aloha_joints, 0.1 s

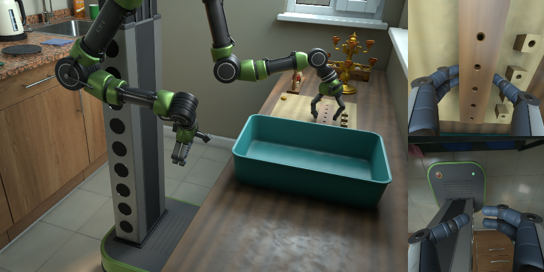R joints -4 -46 130 40 -91 91, 141 -146 743, -13 -1 -99, 6 -100 1, 19, tips 0 -19 130, 12 18 131, -12 17 130. L joints 14 7 99 10 -68 165, 563 322 795, 0 -1 -100, 100 0 0, 56, tips 0 37 146, 12 -36 147, -12 -36 146. Torso joints 583. Base. Camera 557 -1094 1376, -30 83 -46, 94 35 3
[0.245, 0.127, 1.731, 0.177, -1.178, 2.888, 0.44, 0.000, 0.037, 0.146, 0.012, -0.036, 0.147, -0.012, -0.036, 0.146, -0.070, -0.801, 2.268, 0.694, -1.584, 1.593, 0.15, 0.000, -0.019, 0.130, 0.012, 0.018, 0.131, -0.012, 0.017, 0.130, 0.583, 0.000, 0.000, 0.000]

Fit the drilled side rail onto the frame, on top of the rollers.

[0.245, 0.127, 1.731, 0.177, -1.178, 2.888, 0.31, 0.000, 0.023, 0.142, 0.012, -0.026, 0.145, -0.012, -0.026, 0.145, -0.071, -0.801, 2.269, 0.694, -1.583, 1.594, 0.15, 0.000, -0.019, 0.130, 0.012, 0.018, 0.130, -0.012, 0.018, 0.130, 0.583, 0.000, 0.000, 0.000]
